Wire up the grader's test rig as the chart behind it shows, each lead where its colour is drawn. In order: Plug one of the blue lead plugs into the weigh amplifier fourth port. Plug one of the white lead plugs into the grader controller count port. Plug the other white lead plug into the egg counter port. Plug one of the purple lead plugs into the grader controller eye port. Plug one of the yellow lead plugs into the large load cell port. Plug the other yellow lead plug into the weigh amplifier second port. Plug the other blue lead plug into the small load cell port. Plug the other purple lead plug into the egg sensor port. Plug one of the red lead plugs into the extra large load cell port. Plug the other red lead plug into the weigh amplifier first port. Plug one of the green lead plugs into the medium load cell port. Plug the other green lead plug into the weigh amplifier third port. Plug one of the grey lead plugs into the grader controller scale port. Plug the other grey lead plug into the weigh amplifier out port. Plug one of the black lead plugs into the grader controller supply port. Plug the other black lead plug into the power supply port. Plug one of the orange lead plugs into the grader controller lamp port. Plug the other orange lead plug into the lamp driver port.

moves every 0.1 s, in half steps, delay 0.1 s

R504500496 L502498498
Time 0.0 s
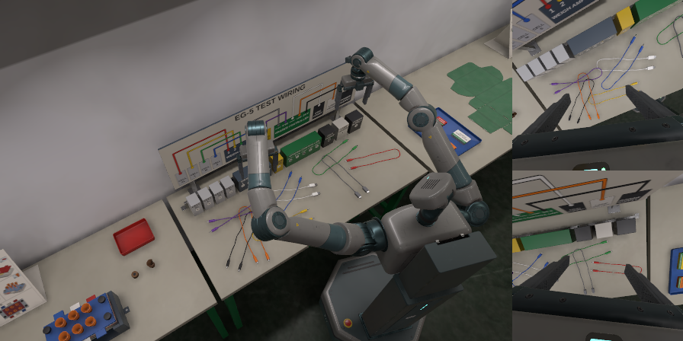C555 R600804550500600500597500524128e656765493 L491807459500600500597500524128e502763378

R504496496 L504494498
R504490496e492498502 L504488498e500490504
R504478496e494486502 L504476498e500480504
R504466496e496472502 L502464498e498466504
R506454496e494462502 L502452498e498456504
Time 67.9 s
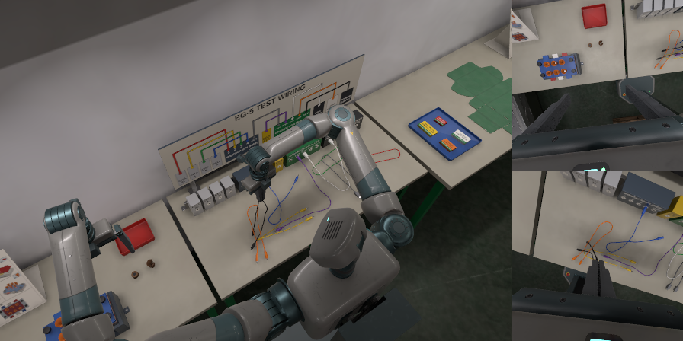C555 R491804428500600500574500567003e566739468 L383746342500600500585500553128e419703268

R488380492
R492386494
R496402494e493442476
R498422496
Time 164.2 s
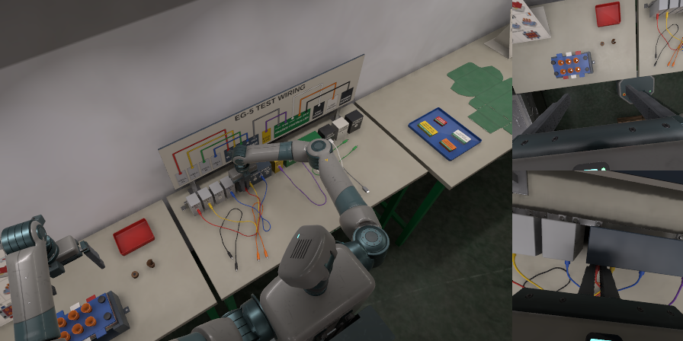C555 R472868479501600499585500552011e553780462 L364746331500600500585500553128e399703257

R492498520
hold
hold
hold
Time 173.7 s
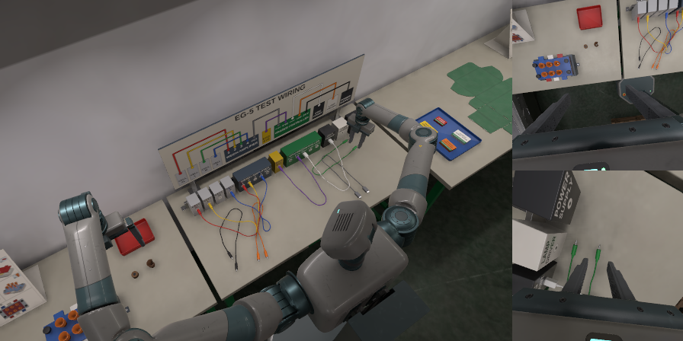C555 R616867543501600500572499430045e653776470 L390746347500600500585500553128e425703273

hold
hold
R506516504500502500481
R510534510500502500474
R512546512
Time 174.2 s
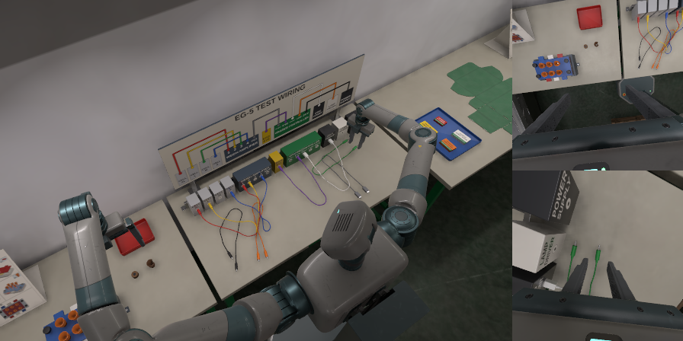C555 R616870543500600500571499430018e652778470 L390746347500600500585500553128e425703273

R510548508502502500500
R506540504
R502532500
R502518498
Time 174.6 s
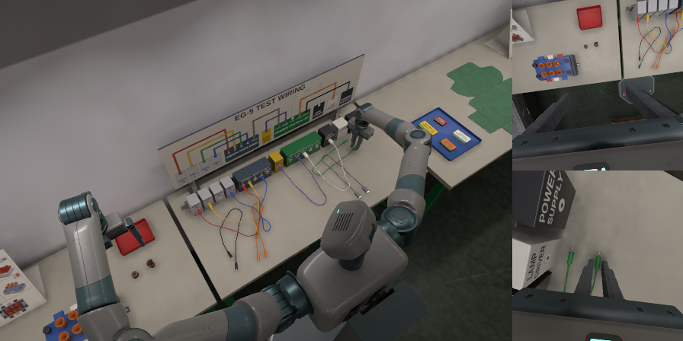C555 R617877545500600500571500429019e650781471 L390746347500600500585500553128e425703273

hold
hold
hold
hold
R500498498500500500482
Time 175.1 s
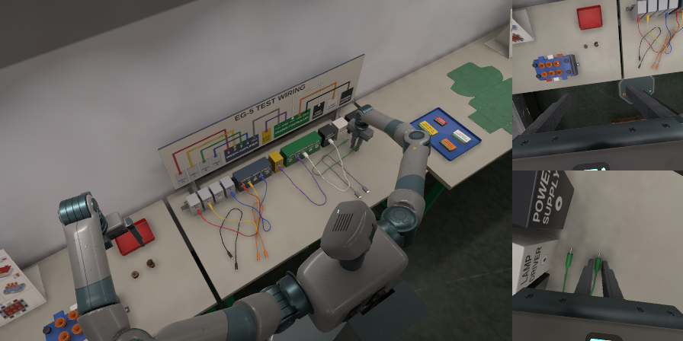C555 R617878545500600500571500429019e650782471 L390746347500600500585500553128e425703273

hold
hold
hold
R500484498500498500500
R500460498500494500500e502480504
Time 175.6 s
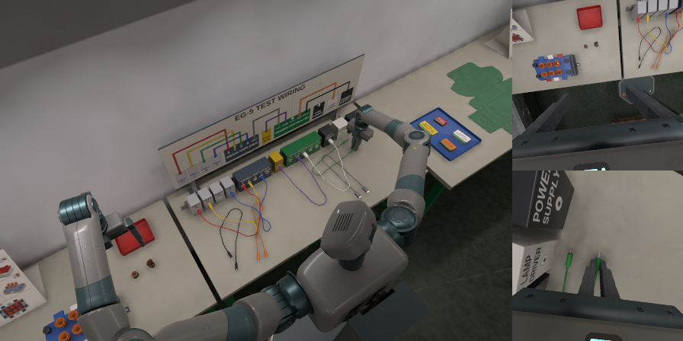C555 R617878545500600500571500429011e650782471 L390746347500600500585500553128e425703273

R502426498500480500500e514462498
R502392496502458502500e528448493
R504364490504438502500
R506346484510426504500
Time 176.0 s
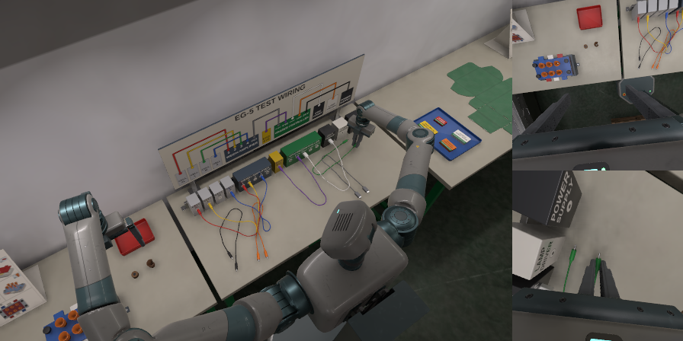C555 R617866545500600501580501440011e655774470 L390746347500600500585500553128e425703273

R509338476516420504500
R511332470520416506500
R511328466524416505500
R513326466526418503500
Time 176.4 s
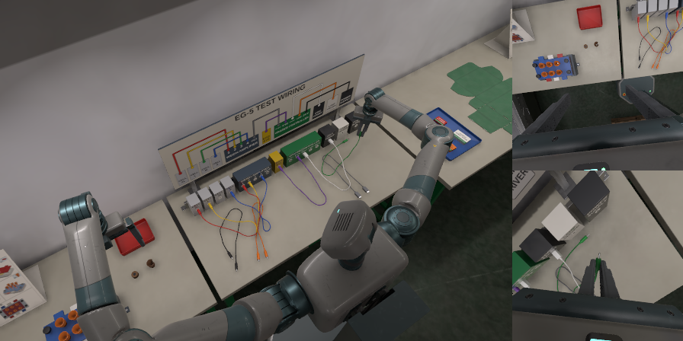C555 R619840541495599509598506482011e669766461 L390746347500600500585500553128e425703273

R511326468528424501500
R509326470530430501500e553466451
R509326472530440503500
R507324476532450503500
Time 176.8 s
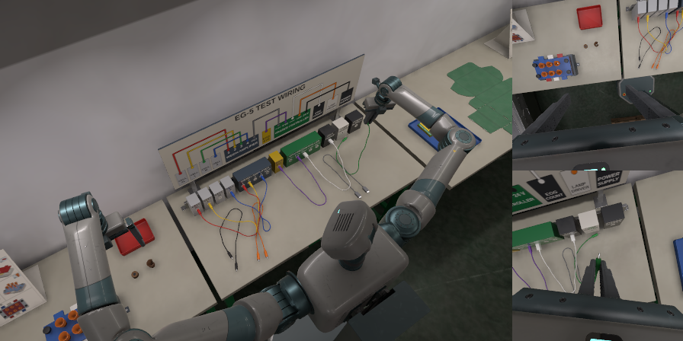C555 R620811537488597522596506526011e679760453 L390746347500600500585500553128e425703273

R507324478532462505500
R504322482532470507500
R504320486532478509500
R502320488530486511500
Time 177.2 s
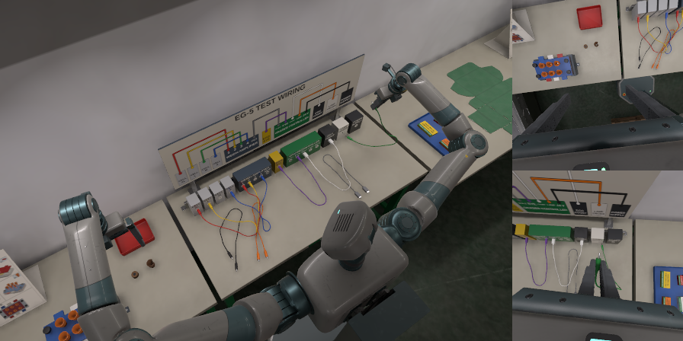C555 R621782534478591536588502548011e683757448 L390746347500600500585500553128e425703273

R502320490530494513500e498466496
R502320490530498515500
R500318490530500517500
R500316490530500519500
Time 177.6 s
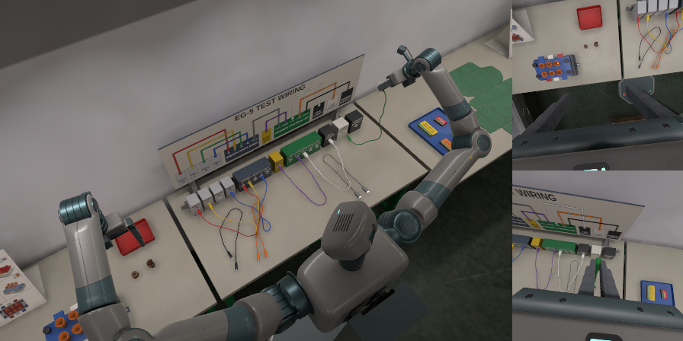C555 R621753532470582549586500551011e682752448 L390746347500600500585500553128e425703273

R496320486530500519500
R491328476528500517500
R473358453524500515500
R450404425518500510500
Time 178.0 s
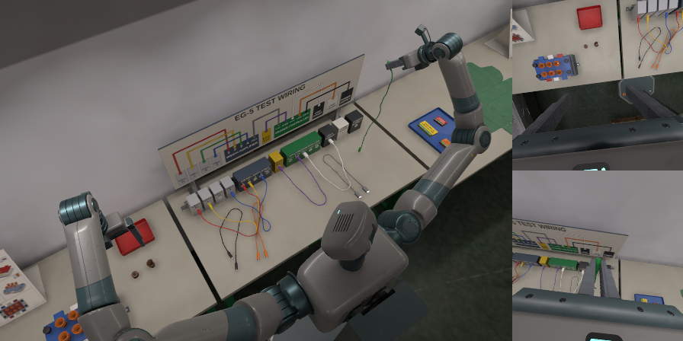C555 R620724530463569562586500552011e678744450 L390746347500600500585500553128e425703273

R430450402e500484496
R418482392e502490496
R417500388e498486498
R417510388
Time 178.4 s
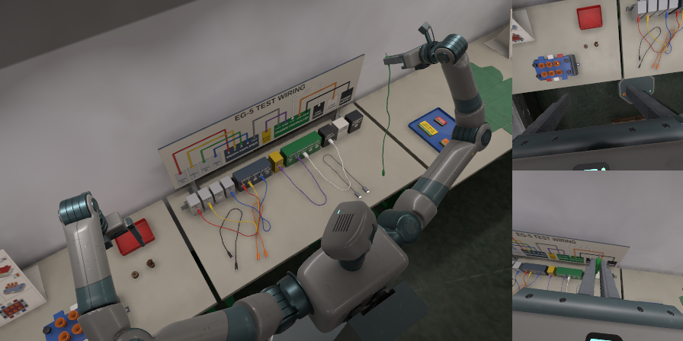C555 R609715515461564566586500551011e678742449 L390746347500600500585500553128e425703273

R415512388
R415512388
R415512386
R417510386e468458513
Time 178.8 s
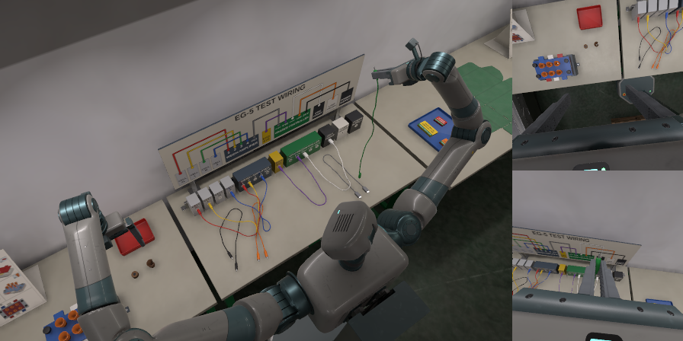C555 R595717497461564566586500551011e675738451 L390746347500600500585500553128e425703273

R417512386e464450513
R417512386
R419518390
R422530394496498498500
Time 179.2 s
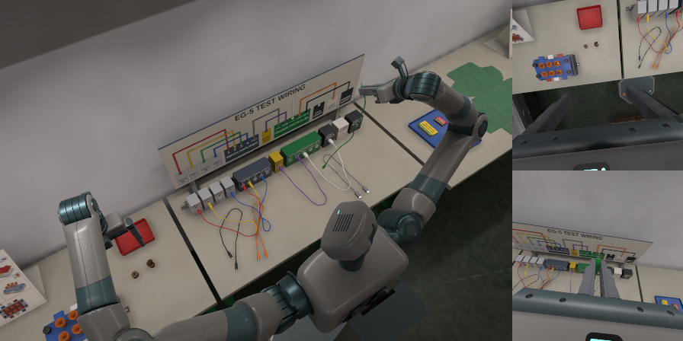C555 R581718479461564566586500551011e668729453 L390746347500600500585500553128e425703273

R432546404492498496500
R442562415490498494500e460454505
R454576429486500494500e472460497
R463586441486500494500e478474499
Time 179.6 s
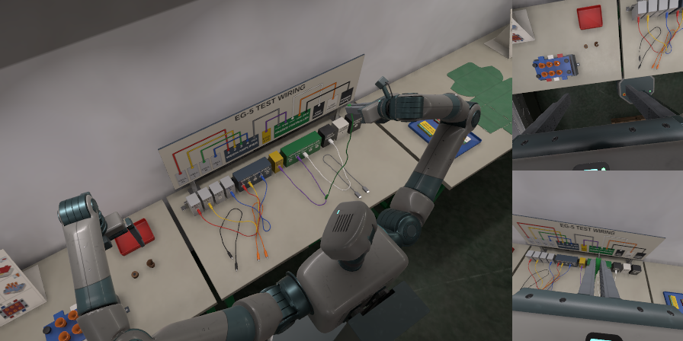C555 R569726464462567564586499552011e661721455 L390746347500600500585500553128e425703273

R473584451486500494500e478486507
R479576461486498494500
R485558472488498494500
R492534484
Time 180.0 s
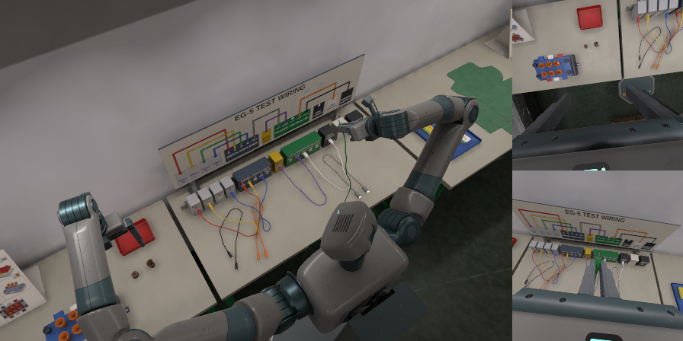C555 R564740456464573559586500552011e657719456 L390746347500600500585500553128e425703273

hold
hold
hold
hold
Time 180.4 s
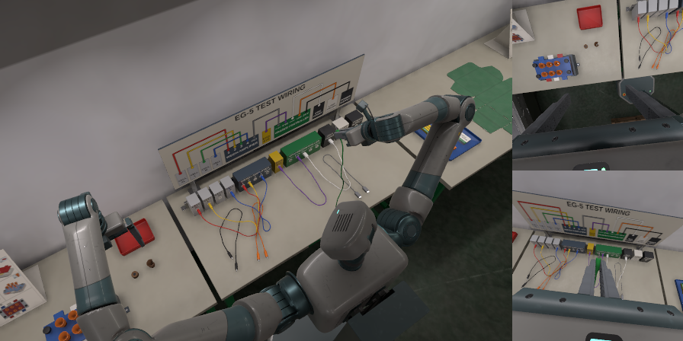C555 R563743455465574557585500552011e657719456 L390746347500600500585500553128e425703273

hold
hold
hold
R504500498
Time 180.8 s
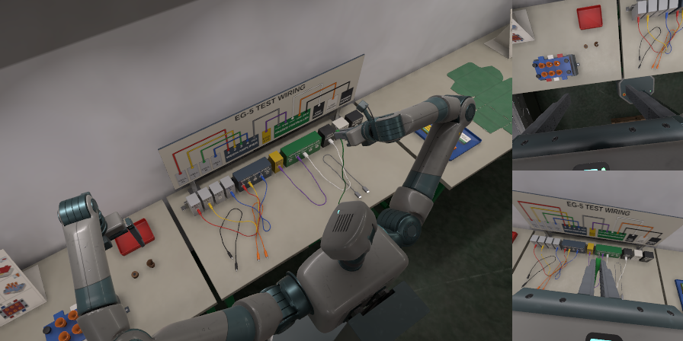C555 R563743455465574557585500552011e657719456 L390746347500600500585500553128e425703273

hold
hold
R504498498
hold
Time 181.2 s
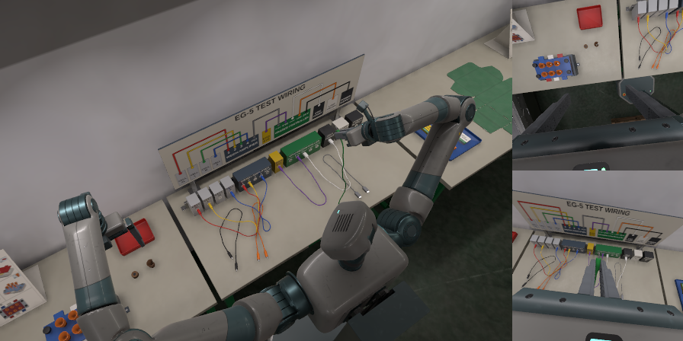C555 R564743455465574557585500552011e657719456 L390746347500600500585500553128e425703273

hold
hold
R494476504504500502500
R478454509506500504500
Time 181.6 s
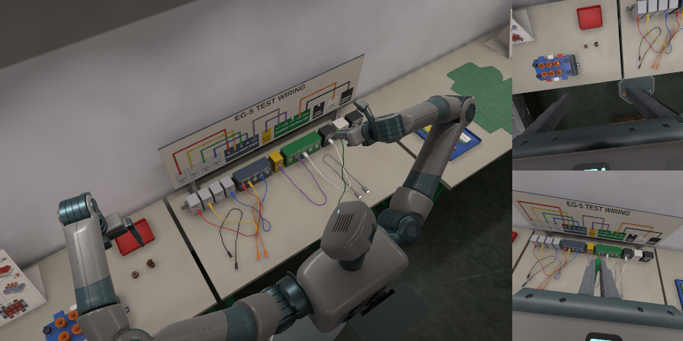C555 R564742455465574557585500552011e657719456 L390746347500600500585500553128e425703273

R446438511
R412444506
R386488491498500498500
R375540473490500494500e369452523
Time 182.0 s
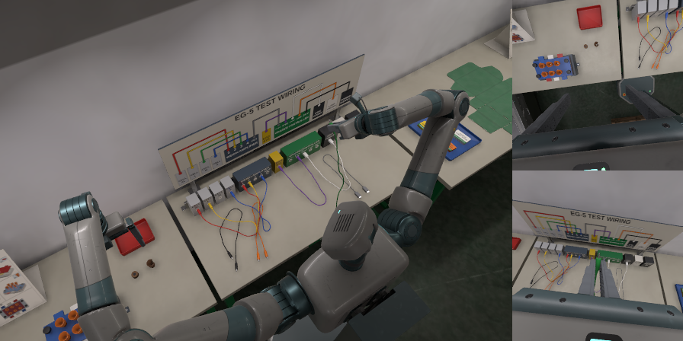C555 R552734457465573558586500552011e644711459 L390746347500600500585500553128e425703273

R377584461484500490500
R383604455480500488500
R389612455478498487500
R393616457478498487500
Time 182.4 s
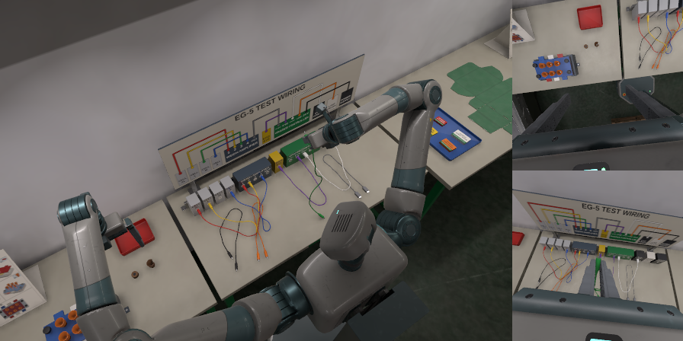C555 R531749450470581551586499551011e621707463 L390746347500600500585500553128e425703273

R395620460476498487500
R395622460476500487500
R395622462476500487500
R395622464478500487500e366554515
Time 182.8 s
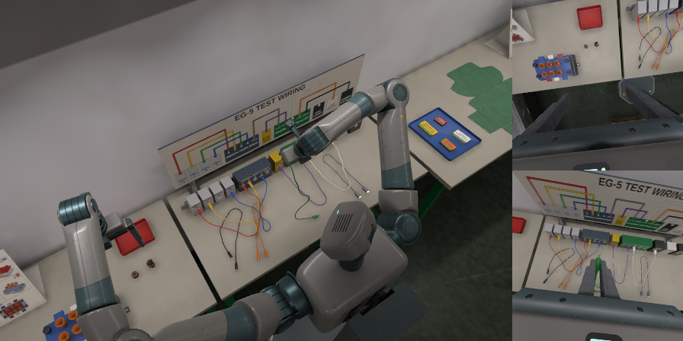C555 R513769444477589540586499551011e597712467 L390746347500600500585500553128e425703273

R397624470478500489500e374564511
R399626474478500489500
R400628482478500489500
R402630490478498489500
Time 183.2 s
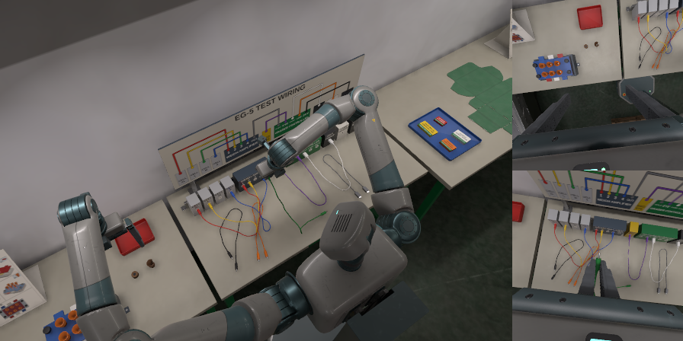C555 R495790440484595528586499551011e576723469 L390746347500600500585500553128e426703273

R406630500478498489500
R408632506478498489500
R410632512480500490500e414602492
R410632514480500490500e414604484
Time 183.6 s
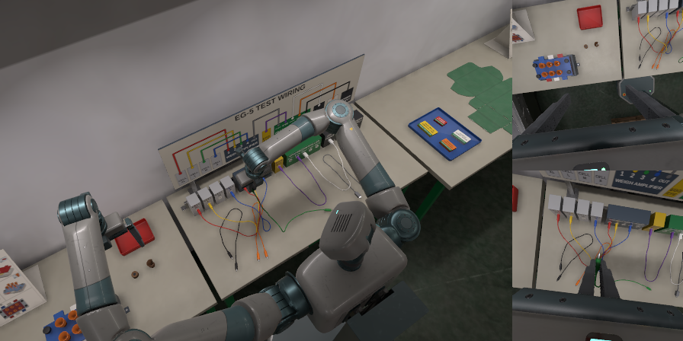C555 R479812440491598515585499552011e561740469 L390746347500600500585500553128e426703273

R412632518482500490500e417600476
R414632520482500492500
R419630524484500492500
R425628528488500494500
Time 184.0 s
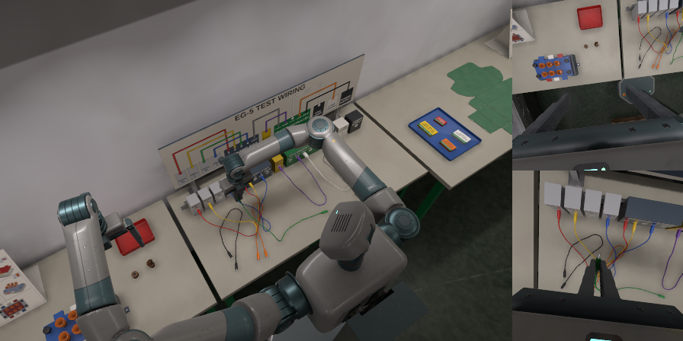C555 R464834443498600505586499552011e547757465 L390746347500600500585500553128e426703273

R433626536492500496500
R443620545e445590457
R453612549e451578457
R461602551500500502500e457570457
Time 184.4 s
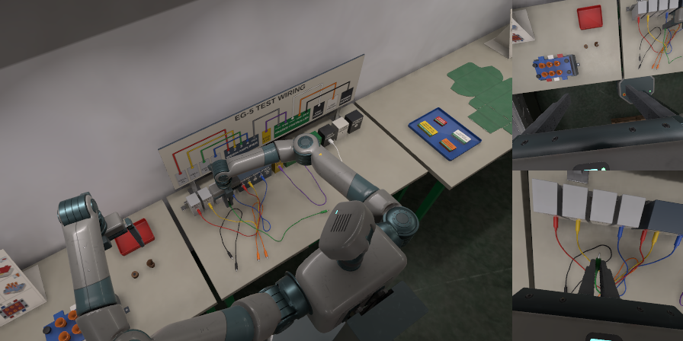C555 R454855449501600500586499552011e537772458 L390746347500600500585500553128e426703273

R471584545
R479564540
R489538528
hold
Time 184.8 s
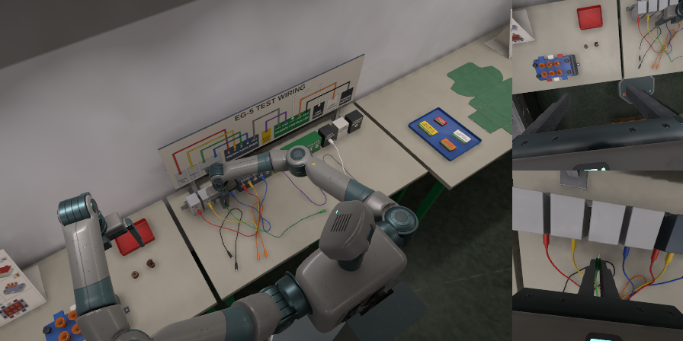C555 R449867456501600500586499552011e532780453 L390746347500600500585500553128e426703273

hold
hold
hold
hold
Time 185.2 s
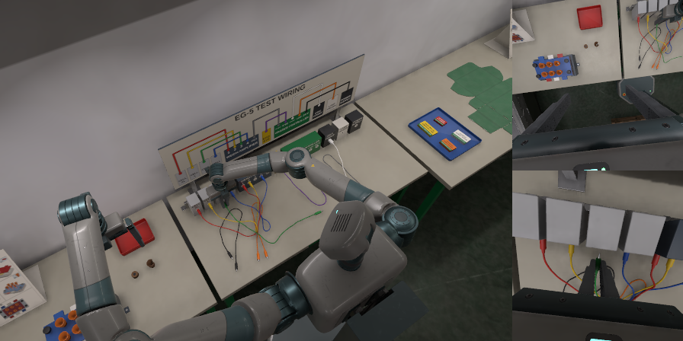C555 R449868456500600500586500552011e532781452 L390746347500600500585500553128e426703273

hold
hold
hold
R498496506
R494496512
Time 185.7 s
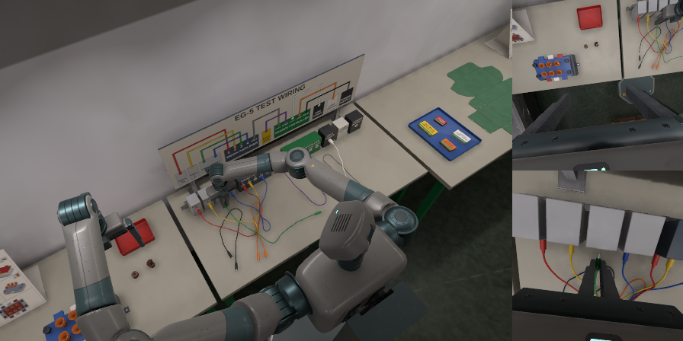C555 R449868457500600500586500552011e532781452 L390746347500600500585500553128e426703273

R490496516
R490496518
R492496518
R492496518
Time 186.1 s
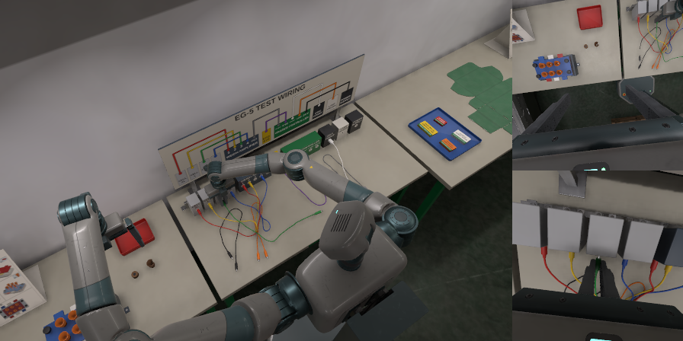C555 R447868460500600500586500552011e530782450 L390746347500600500585500553128e426703273

R494498516
R494498514
R494496518
R492496520
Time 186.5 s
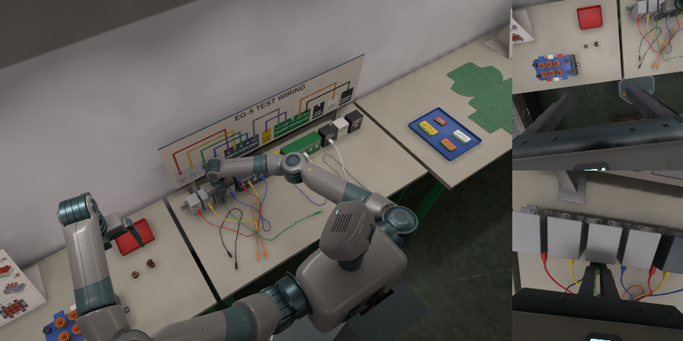C555 R445868462501600500586500552011e527782447 L390746347500600500585500553128e426703273

R492496520
R491496522
R492496520
hold
